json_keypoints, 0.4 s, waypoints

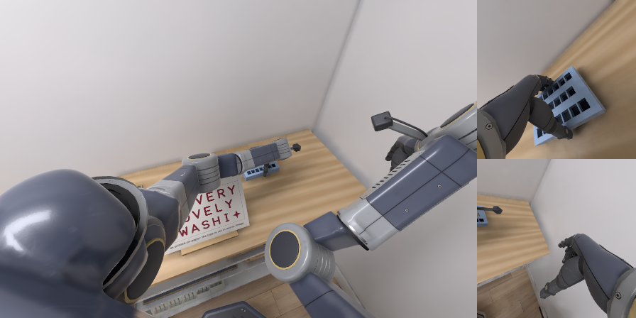R 542 -102 334, 0 0 -100, 100 0 0, 72, tips 15 -12 123, 15 106 124, 6 44 75, -10 40 66, -22 39 60. L 654 279 22, -8 10 -99, -61 -80 -3, 96, tips 15 12 122, 20 -112 121, 4 -110 124, -13 -110 120, -28 -103 103. Base. Head 32 47. Camera 101 43 701, 58 36 -73, 53 -85 0
{"right": {"points": [542.2, -102.2, 454.1, 496.0, -102.4, 334.1, 587.9, -102.5, 334.0], "thumb": [15.1, -12.3, 123.0], "index": [15.4, 105.5, 123.8], "middle": [6.0, 43.8, 74.6], "ring": [-9.8, 40.4, 66.3], "little": [-21.7, 39.1, 60.1]}, "left": {"points": [663.0, 267.0, 141.3, 618.4, 232.7, 20.4, 688.7, 325.0, 24.0], "thumb": [15.2, 12.0, 122.4], "index": [20.5, -112.4, 120.9], "middle": [3.7, -110.2, 123.7], "ring": [-12.9, -110.4, 120.0], "little": [-28.3, -102.6, 102.7]}, "base": [0.0, 0.0, 0.000], "head": [0.560, 0.821]}

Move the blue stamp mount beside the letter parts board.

{"right": {"points": [542.9, -101.8, 453.8, 496.8, -102.0, 333.8, 588.5, -102.0, 333.7], "thumb": [14.9, -12.0, 123.1], "index": [15.6, 105.6, 124.2], "middle": [6.0, 43.9, 74.7], "ring": [-9.8, 40.6, 66.5], "little": [-21.3, 39.8, 60.8]}, "left": {"points": [664.0, 269.5, 144.9, 619.7, 235.4, 24.5, 688.7, 325.2, 27.0], "thumb": [15.3, -18.4, 125.8], "index": [20.1, -90.9, 127.1], "middle": [4.0, -96.6, 125.5], "ring": [-12.5, -103.0, 122.1], "little": [-28.3, -102.7, 102.6]}, "base": [0.2, 0.0, 0.000]}
